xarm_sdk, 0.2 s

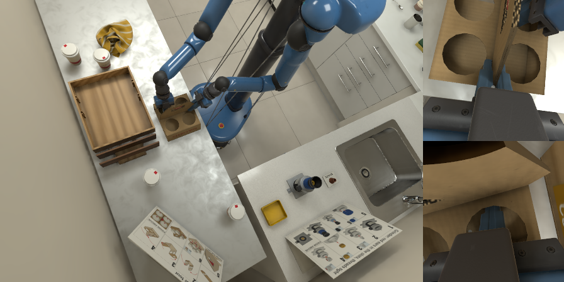R 580 104 899, 8 48 -87, 99 -15 0, 0. L 457 136 951, 68 -3 -73, -5 -100 0, 8. Base. Camera 818 559 2145, -30 -17 -94, -86 46 19
right.set_servo_cartesian([579.5, 104.4, 899.0, 179.8, -29.0, 81.5])
right.set_gripper_position(0)
left.set_servo_cartesian([457.3, 135.7, 950.6, -180.0, -43.0, -2.8])
left.set_gripper_position(68)
base.move(0.0, 0.0, 0.0)

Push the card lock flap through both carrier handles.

right.set_servo_cartesian([579.0, 106.5, 894.2, 180.1, -23.4, 81.3])
left.set_servo_cartesian([458.3, 150.7, 949.3, -180.0, -42.9, -2.8])
left.set_gripper_position(46)
base.move(-0.1, 0.0, 0.0)
